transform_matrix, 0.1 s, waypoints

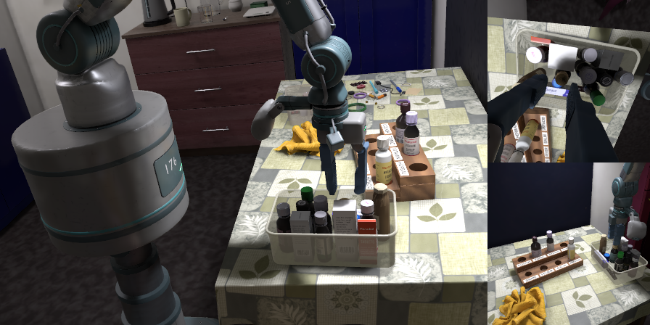R 532 -92 132, 0 0 -100, -98 17 0, 36. Base. Camera 582 -922 625, -23 86 -45, 97 19 -15
matrix: -0.174 -0.985 -0.003 0.532 -0.985 0.174 0.005 -0.092 -0.004 0.004 -1.000 0.132; gripper: 0.036
base: 0.000 0.000 0.000

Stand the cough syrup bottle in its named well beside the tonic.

matrix: -0.174 -0.985 -0.002 0.534 -0.985 0.174 -0.003 -0.093 0.003 0.002 -1.000 0.106
